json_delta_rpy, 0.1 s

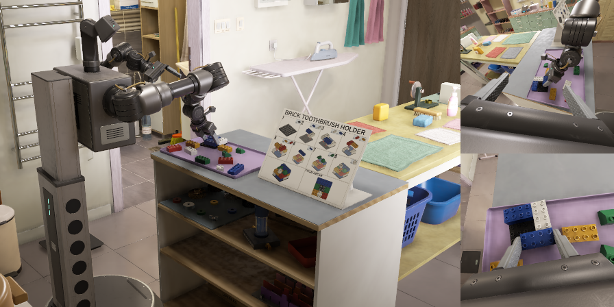R 601 -12 38, 56 16 -81, 28 -96 0, 62. L 506 167 291, 49 -75 -44, -85 -32 -42, 110. Base. Camera -842 -2090 870, 56 75 -33, 80 -60 0

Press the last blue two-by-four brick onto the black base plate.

{"right": {"position": {"x": -0.2, "y": -0.4, "z": -3.9}, "rotation": {"roll": -0.1, "pitch": 0.4, "yaw": 0.2}, "grip": 0.45}}
